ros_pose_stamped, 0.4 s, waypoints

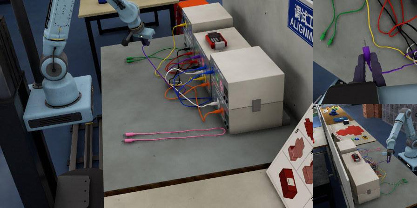R 469 171 163, 27 30 -91, 73 -68 -1, 11. Base. Camera 380 -1637 889, 5 86 -51, 99 -13 -11
pose: {position: {x: 0.4686, y: 0.1714, z: 0.1634}, orientation: {x: -0.897, y: -0.390, z: -0.189, w: 0.087}}
gripper: {position: 0.0112}
base: {forward: 0.0000, left: 0.0000, turn_left: 0.000}

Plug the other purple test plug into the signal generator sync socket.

pose: {position: {x: 0.5194, y: 0.1973, z: 0.1789}, orientation: {x: -0.967, y: -0.154, z: -0.200, w: 0.035}}
gripper: {position: 0.0000}
